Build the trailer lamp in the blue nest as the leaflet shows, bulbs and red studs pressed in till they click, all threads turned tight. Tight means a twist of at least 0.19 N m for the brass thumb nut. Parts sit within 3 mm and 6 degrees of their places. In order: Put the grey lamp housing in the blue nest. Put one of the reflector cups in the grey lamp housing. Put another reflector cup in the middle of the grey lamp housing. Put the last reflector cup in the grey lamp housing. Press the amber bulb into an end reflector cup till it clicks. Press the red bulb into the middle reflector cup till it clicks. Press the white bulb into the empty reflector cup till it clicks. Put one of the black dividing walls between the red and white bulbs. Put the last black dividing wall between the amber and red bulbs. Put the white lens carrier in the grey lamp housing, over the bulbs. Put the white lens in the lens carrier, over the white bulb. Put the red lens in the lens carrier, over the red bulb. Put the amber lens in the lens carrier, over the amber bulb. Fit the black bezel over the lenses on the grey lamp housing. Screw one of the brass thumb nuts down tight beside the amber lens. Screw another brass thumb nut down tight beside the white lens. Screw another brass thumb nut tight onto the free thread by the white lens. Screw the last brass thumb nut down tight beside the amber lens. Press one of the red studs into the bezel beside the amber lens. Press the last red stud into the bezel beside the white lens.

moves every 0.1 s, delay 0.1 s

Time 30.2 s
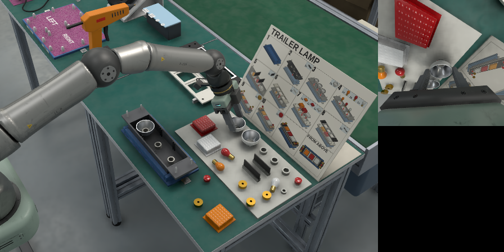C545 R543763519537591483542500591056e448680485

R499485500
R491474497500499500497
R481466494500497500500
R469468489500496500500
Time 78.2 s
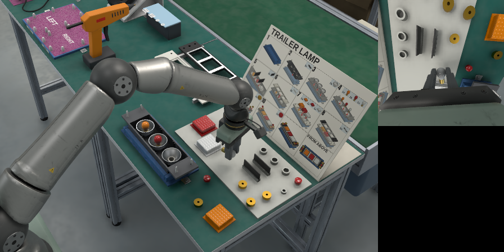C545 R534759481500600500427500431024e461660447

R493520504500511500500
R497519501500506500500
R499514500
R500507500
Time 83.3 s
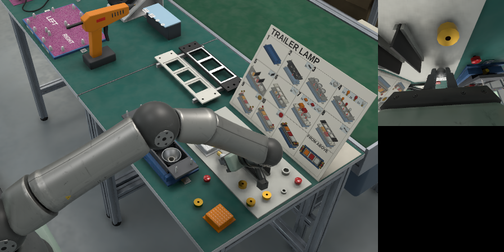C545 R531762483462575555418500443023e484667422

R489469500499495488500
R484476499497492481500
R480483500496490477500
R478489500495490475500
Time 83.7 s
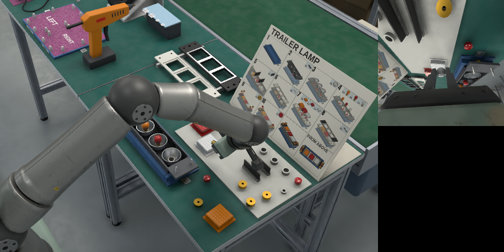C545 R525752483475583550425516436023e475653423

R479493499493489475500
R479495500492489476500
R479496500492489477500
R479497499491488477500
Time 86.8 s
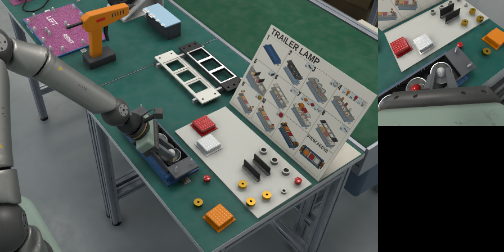C545 R491759483563577506508501400023e394649461

R499508500
R499510500
R499513500
R499515500
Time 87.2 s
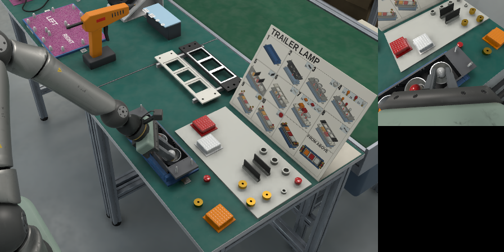C545 R491760483564576506508501400023e393651462

hold
R499514500
R499509500
R499503500
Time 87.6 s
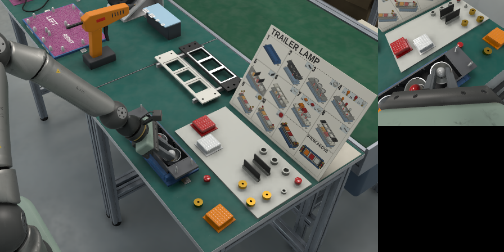C545 R491760483565575506508502400023e392652462

R499498500
R499495500
R500495500
hold
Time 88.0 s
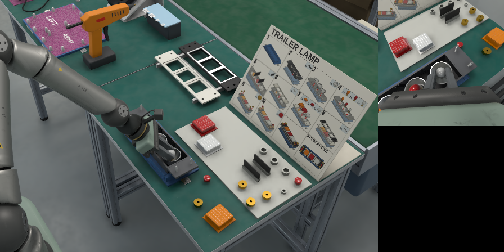C545 R491759483563577505508500400023e394649461

hold
hold
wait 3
R499502500
R499504500500500500510
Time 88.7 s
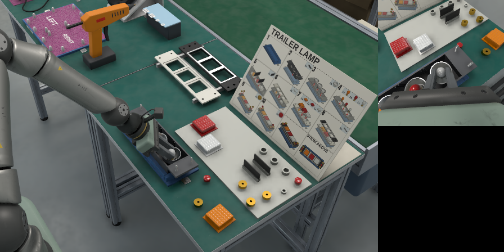C545 R491759483563577505508500400023e394649460

R500503500500500500504
hold
R500501500
hold
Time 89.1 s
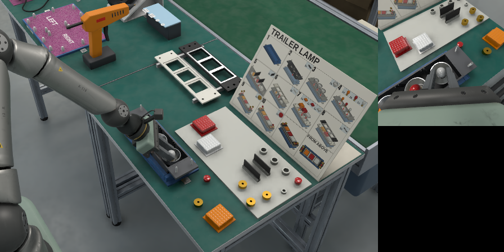C545 R491760483563577505508500400027e394650461

hold
hold
R500486500
R502472500501501501500
R511474498504505504500
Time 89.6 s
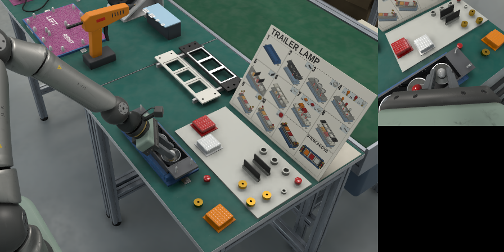C545 R491754483563577506508501400027e394645458

R523483496506509508500
R535489494508514512500
R541491493509517515492
R544494493509519516500
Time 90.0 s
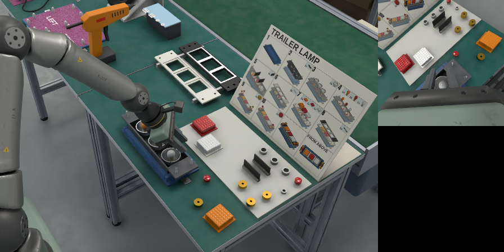C545 R505748480550587504486512402019e416636449

R544496493509520516500
R544498493508520516500
R545499493506521515500
R545500493505522515500
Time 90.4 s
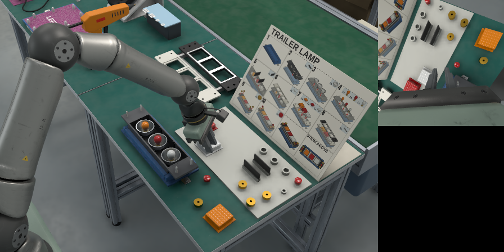C545 R523747477531595502457516411019e435638445

R543502493504521515500
R540504493502520514500
R535505494501518512500
R528506496501514509500
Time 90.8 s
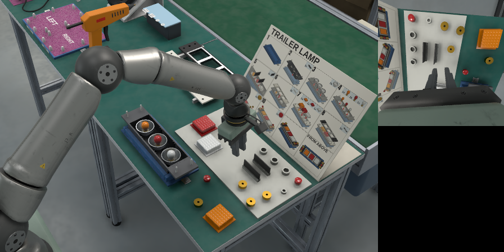C545 R541748474510600500428507431019e456651444

R522506497500511507500
R514507498500507504500
R508507499500503502500
R502504499500501501500
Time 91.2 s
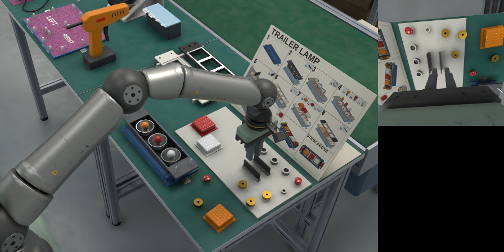C545 R550751472500600500418500442019e468664442

R500502500
hold
hold
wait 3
R500510500
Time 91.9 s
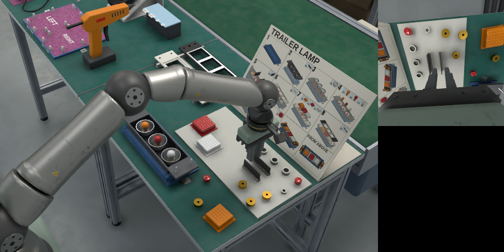C545 R550752472500600500418500443019e469665442

R500519500
R500521500
R501516499
R500514499
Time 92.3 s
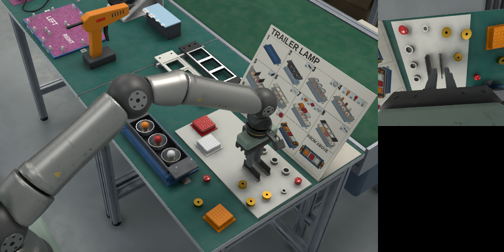C545 R550759472500600500418500443019e470668443

R500511500
R500506500
hold
hold
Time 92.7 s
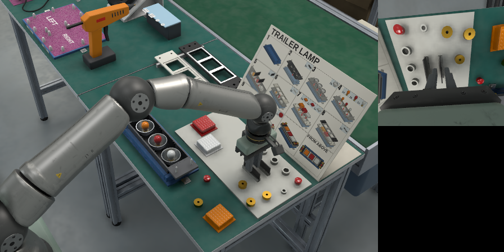C545 R550763472500600500418500443019e471670443

R500500500500501500482
hold
hold
hold
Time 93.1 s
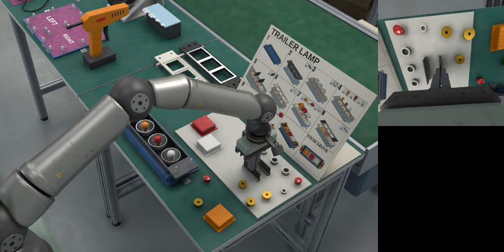C545 R550763472500600500417500443002e471670443

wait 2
R500489500
R498479501500498500500
R488477504500492500500
R477481506499484501500
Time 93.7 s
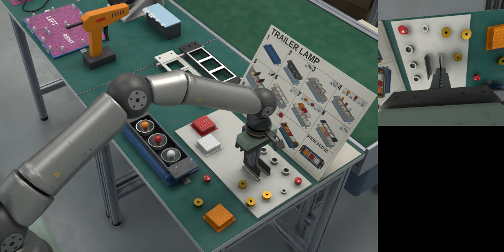C545 R549757472500600500419500441002e470668443

R465483510499476502500
R456485512499470503500
R452488513499466503500
R450490514499465503500
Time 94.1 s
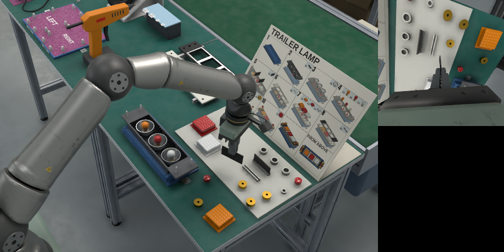C545 R530749478497600498455497411002e458652443

R449492514500465504500
R449493514500465504500
R450494513500465504500
R452496513500466504500
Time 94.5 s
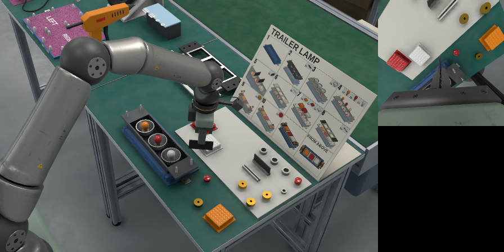C545 R510746484494600496501496400002e450644442

R457498512501470504500
R462500511501475504500
R470502508501480503500
R477504506501484502500
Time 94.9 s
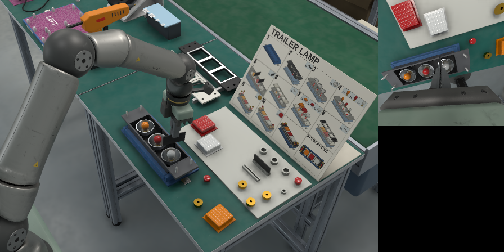C545 R490746490491599494547499412002e442637440

R486506504500489501500
R492507503500494501500
R496504501
hold
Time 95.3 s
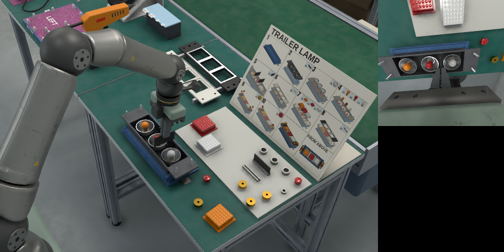C545 R486748491490599493557500418002e442637440

hold
hold
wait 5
R501506500
R501511500500499500500
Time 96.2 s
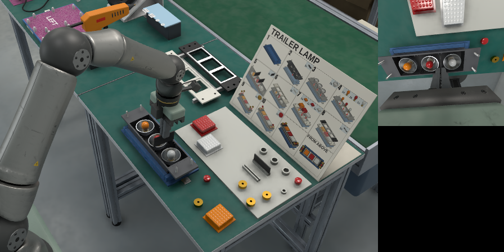C545 R486748491490599493557500418002e442638441

R501510501
R501506501
R501506500
R500506500
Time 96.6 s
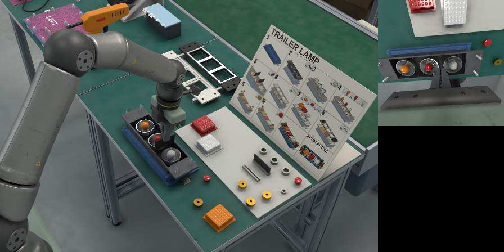C545 R486752491490599493557500418002e443640442

R499507499502500497500
R499507499505500493500
R498505499505500493500
R498504499504500495500
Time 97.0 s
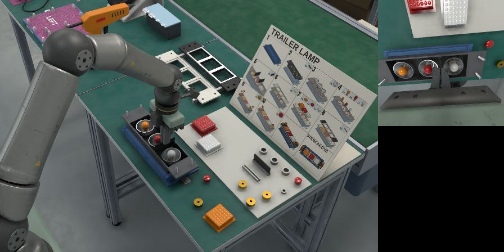C545 R486755491496600497557500418002e442638442

hold
hold
hold
R500506500
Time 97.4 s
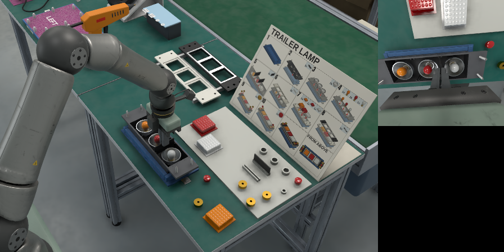C545 R485756491500600500557500418002e440637441

R500511500
R500510500
R500506500
hold
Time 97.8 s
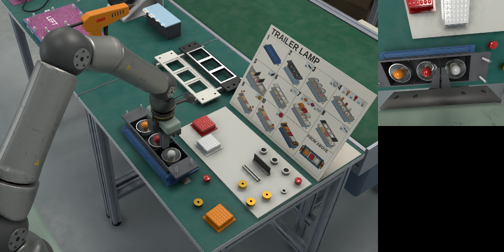C545 R485760491500600500557500418002e441639442

R500501500500500500510
hold
hold
hold
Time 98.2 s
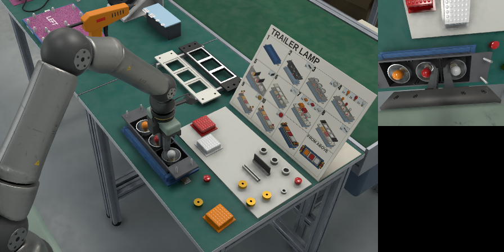C545 R485760490500600500557500418012e441639442

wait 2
R500493500
R502486500500499500500
R512483498500493500500
R524484496500486500500
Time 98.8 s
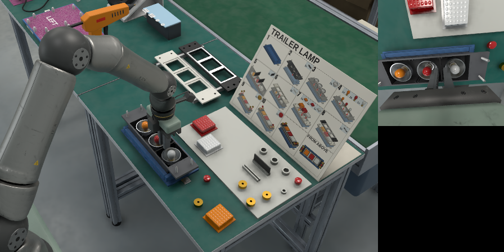C545 R486756490500600500559500419012e442637440

R534487494500479500500
R542490493500474500506
R547492493500472500500
R548493493500471500500
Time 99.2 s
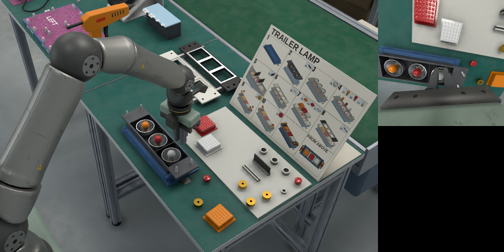C545 R500751488500600500580500440018e449638437

R548495493500470500500
R549496492500470500500
R549497492500470499500
R548498493500470499500
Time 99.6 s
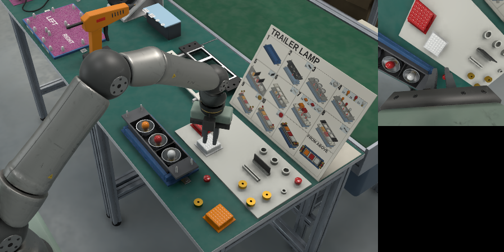C545 R525748484500600500599500487018e466648431

R547499493500470500500
R546500493500472500500
R542502493500475500500
R536503495500478500500
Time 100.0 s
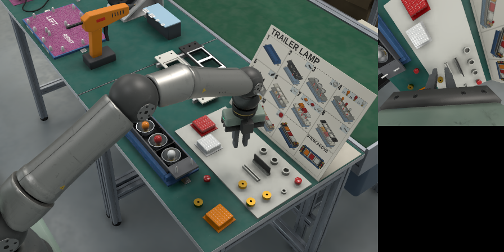C545 R545748480500600499595501531018e479663428

R529505496501482499500
R522506497501486499500
R515506498500491499500
R508506499500495500500
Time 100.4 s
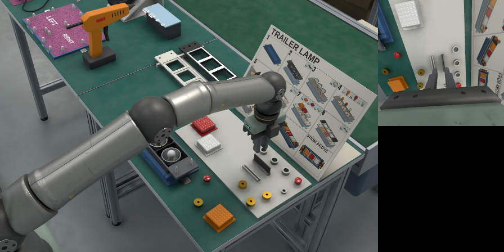C545 R556750478500600500585500553018e484673428

R503503500500498500500
R501501500
hold
hold
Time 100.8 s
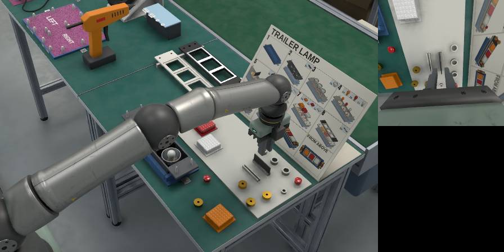C545 R559752478500600500583500556018e485676428

hold
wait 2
R500510500
R499519500
R500521500
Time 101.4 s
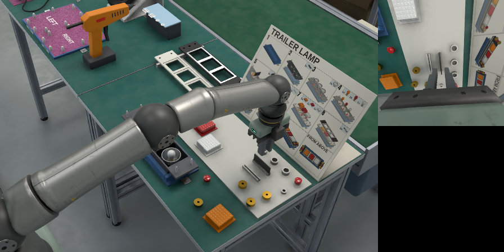C545 R558755478500600500583500556018e485678428

R500517500
R500514500
R500511500
R500507499
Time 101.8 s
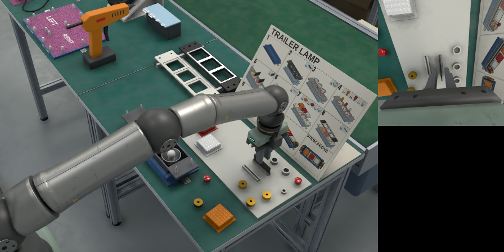C545 R558761478500600500583500556018e486680429

hold
hold
R500499501500500500482
hold
